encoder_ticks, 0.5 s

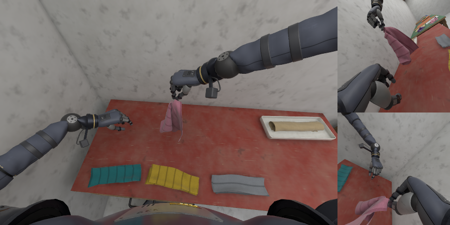R joints 126 28 -143 113 7 7 99, 486 -26 1196, 7 20 -98, 33 92 21, 0, tips 16 38 125, 17 51 126, 6 45 63, -10 43 56, -22 42 51. L joints 12 58 -35 101 115 -39 -73, 458 208 1012, 17 -38 -91, -38 82 -42, 18, tips 15 -24 124, 15 -70 126, 7 -44 74, -10 -41 66, -21 -39 59. Torso joints 893. Base. Head 0 54. Camera 123 0 1595, 58 0 -81, 0 -100 0
3484,2371,425,3335,2132,2123,3177,0,16,38,125,17,51,126,6,45,63,-10,43,56,-22,42,51,2184,2713,1652,3195,3351,1605,1219,18,15,-24,124,15,-70,126,7,-44,74,-10,-41,66,-21,-39,59,893,0,0,2048,2048,2666

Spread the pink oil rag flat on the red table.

3484,2371,425,3335,2132,2123,3177,0,20,72,108,24,17,107,6,45,63,-11,44,55,-21,41,52,2184,2713,1652,3195,3351,1605,1219,18,15,-24,124,15,-71,126,7,-44,74,-10,-40,66,-21,-39,59,893,0,0,2048,2047,2666
